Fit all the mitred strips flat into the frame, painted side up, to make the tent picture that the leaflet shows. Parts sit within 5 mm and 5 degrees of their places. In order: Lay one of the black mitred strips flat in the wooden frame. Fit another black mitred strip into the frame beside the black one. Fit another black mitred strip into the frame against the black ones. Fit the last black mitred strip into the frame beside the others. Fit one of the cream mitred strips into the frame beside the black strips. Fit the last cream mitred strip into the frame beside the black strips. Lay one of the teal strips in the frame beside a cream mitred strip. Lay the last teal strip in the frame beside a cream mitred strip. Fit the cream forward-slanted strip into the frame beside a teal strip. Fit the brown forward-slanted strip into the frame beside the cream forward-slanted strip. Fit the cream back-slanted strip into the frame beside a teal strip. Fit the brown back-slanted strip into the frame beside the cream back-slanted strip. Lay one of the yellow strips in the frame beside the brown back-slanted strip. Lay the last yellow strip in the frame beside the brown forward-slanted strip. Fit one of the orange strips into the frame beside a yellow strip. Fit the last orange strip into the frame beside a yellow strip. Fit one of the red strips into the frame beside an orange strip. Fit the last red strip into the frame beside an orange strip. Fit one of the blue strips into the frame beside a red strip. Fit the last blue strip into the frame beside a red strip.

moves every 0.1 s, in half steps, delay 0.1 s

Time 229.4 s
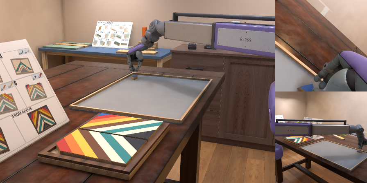C515 R496582654499600500406499535007t515535622i524559622m506553623r491531578l482533570e537530626

Rt500505500i500499500
Rt500505500
Rt500504500i500498500
Rt500495500i500501500m500509500
R502498499t500490500i500505501m500509499
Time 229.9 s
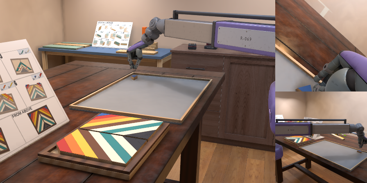C515 R496579654499600500406499535000t515542622i524558622m506552623r491531578l482533570e537529626

R503498503t500487500i500509501m500513500
R504498505t500487500i500512501m500512500
R505498507t500488500i500514501m500513500
R505496507500502500500t500488500i500512500m500512500
R505496509t500490500i500511500m500510500
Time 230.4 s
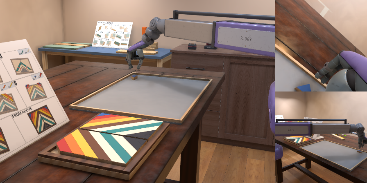C515 R496579655499600500406499535024t515528622i524568624m506567623r491531578l482533570e538529627

R504498509i500507499m500506500
R504498511
R505498509i500499499
R505500509
R505504509
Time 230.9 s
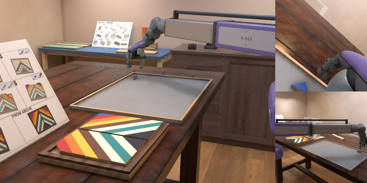C515 R497579657499600500407499536048t515517622i524581623m506579623r491531578l482533570e538529630

R504510509i500499500
R505518507
R504522505
R503520503
R501512502500502500500
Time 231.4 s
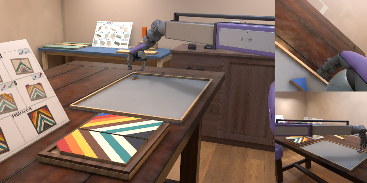C515 R498583660499600500407499536048t515516622i524579623m506579623r491531578l482533570e539532632

R502506499
hold
hold
hold
R495506482t500503500i500497500m500496500
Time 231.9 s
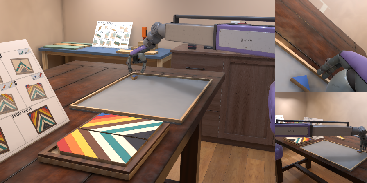C515 R499585660499600500407499536047t515516622i524579623m506579623r491531578l482533570e539534632

R490514468t500504500i500495500m500495500
R488518464i500495500m500495500
R491518471t500503500i500495500m500495500
R495516482t500504500i500495500m500495500
R496510491t500504500i500496500m500495500
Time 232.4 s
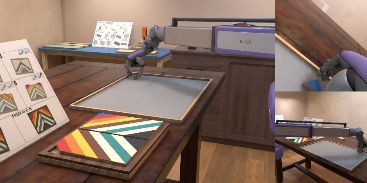C515 R496589654499600500407499536037t515520622i524573623m506572623r491531578l482533570e537537626

R499504496t500505500i500495500m500495500
Rt500505500i500495500m500495500
Rt500505500i500495500m500495500
Rt500505500i500495500m500495500
Rt499505500i500495500m500495500
